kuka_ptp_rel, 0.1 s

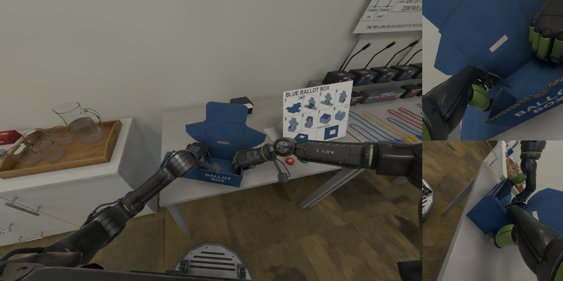R joints 88 46 -116 101 -62 27 115, 453 -107 27, 19 10 -98, -3 100 9, 3, tips 14 40 123, 21 59 125, 5 57 125, -12 56 121, -27 59 108. L joints 26 22 -44 120 4 -83 41, 473 69 56, 21 -3 -98, -96 17 -21, 30, tips 15 -25 125, 21 -69 125, 4 -69 125, -13 -70 122, -28 -71 110. Torso joints 362. Base. Head 3 46. Camera 102 4 572, 69 4 -72, 6 -100 0

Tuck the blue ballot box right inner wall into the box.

R: GRIP(0.0)
L: PTP_REL {A1 0.25, A2 -1.62, A3 -1.03, A4 -0.72, A5 -1.33, A6 -0.60, A7 0.39}
L: GRIP(30.9)
